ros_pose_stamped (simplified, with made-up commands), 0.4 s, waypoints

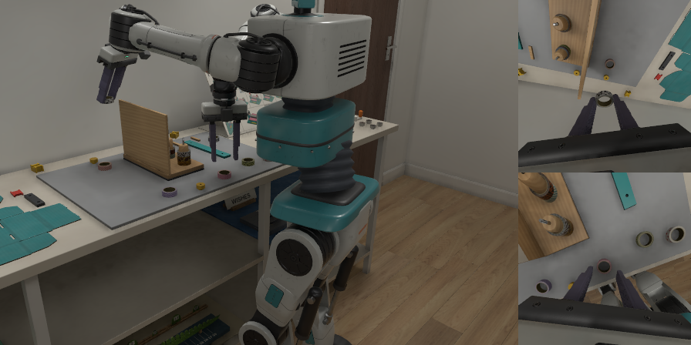R 320 -20 877, 0 0 -100, -68 -73 0, 56. L 679 103 1036, 42 8 -90, -20 98 0, 41. Base. Camera -456 1039 1359, 49 -79 -38, -85 -53 2
right_pose: {position: {x: 0.3205, y: -0.0197, z: 0.8770}, orientation: {x: -0.931, y: 0.366, z: -0.001, w: 0.001}}
right_gripper: {position: 0.0558}
left_pose: {position: {x: 0.6790, y: 0.1025, z: 1.0364}, orientation: {x: -0.096, y: 0.971, z: 0.022, w: 0.218}}
left_gripper: {position: 0.0407}
base: {forward: 0.0000, left: 0.0000, turn_left: 0.000}

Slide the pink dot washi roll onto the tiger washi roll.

right_pose: {position: {x: 0.3206, y: -0.0197, z: 0.8587}, orientation: {x: -0.932, y: 0.363, z: -0.002, w: 0.002}}
left_pose: {position: {x: 0.6342, y: -0.0230, z: 1.0688}, orientation: {x: -0.026, y: 0.976, z: 0.003, w: 0.216}}
left_gripper: {position: 0.0371}
base: {forward: -0.0002, left: 0.0000, turn_left: 0.000}
